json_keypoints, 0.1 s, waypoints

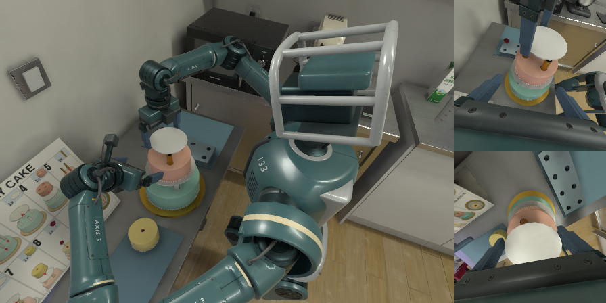R 443 -28 1100, 1 -2 -100, -33 -94 1, 107. L 443 100 1080, -4 -77 -64, -100 6 -1, 110. Base. Camera 125 456 1642, 15 -67 -73, -94 -32 10
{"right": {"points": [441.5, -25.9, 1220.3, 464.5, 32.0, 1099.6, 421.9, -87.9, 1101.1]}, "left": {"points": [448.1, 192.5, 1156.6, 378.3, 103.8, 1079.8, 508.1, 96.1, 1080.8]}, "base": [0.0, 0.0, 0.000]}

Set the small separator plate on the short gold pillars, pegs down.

{"right": {"points": [439.3, -30.6, 1220.3, 473.2, 14.4, 1099.8, 408.2, -80.5, 1100.9]}, "left": {"points": [448.8, 192.5, 1157.1, 379.0, 103.9, 1080.3, 508.8, 96.2, 1081.2]}, "base": [0.0, 0.1, 0.000]}
